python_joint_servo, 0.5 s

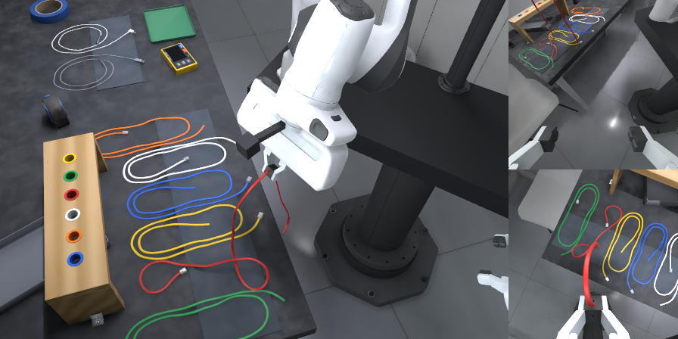R joints -56 -20 79 142 5 22 39, 566 -185 1008, 43 -13 -89, -30 -95 0, 0. L joints 15 0 -7 147 76 55 27, 479 186 934, 4 -81 -59, -98 9 -19, 80. Camera 959 20 1579, -52 -32 -79, -53 85 1
right.servo_j([-0.981, -0.348, 1.371, 2.473, 0.085, 0.379, 0.673])
right.gripper.move(0.000)
left.servo_j([0.260, 0.003, -0.124, 2.570, 1.333, 0.961, 0.465])
left.gripper.move(0.080)

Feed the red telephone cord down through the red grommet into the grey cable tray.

right.servo_j([-0.671, -0.318, 0.872, 2.414, 0.175, 0.489, 0.222])
left.servo_j([0.260, 0.003, -0.124, 2.571, 1.335, 0.960, 0.464])
